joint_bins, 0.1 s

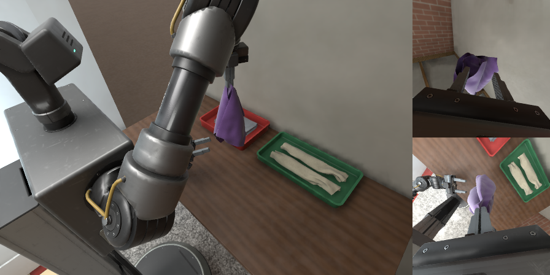R joints 139 -1 -126 81 -62 54 -70, 531 -52 1378, 0 0 -100, 87 -49 0, 2. L joints -8 5 -15 104 -30 16 5, 462 21 1083, 64 -69 34, 73 68 0, 52. Torso joints 910. Base. Camera 54 -508 1755, 45 58 -68, 73 -67 -9

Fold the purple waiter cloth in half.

127 129 129 130 128 126 129 1 128 128 128 126 128 130 127 120 134 128 128 128
